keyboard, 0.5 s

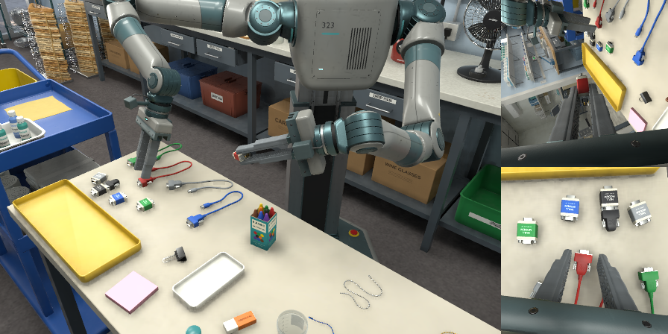R -306 633 969, -31 93 -21, -56 0 83, 41. L -15 464 771, -92 33 22, 30 94 -16, 15. Camera 680, 0 54 84, 100 0 0

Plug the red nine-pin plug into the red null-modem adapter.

R> a1 f19 s1 L> x15
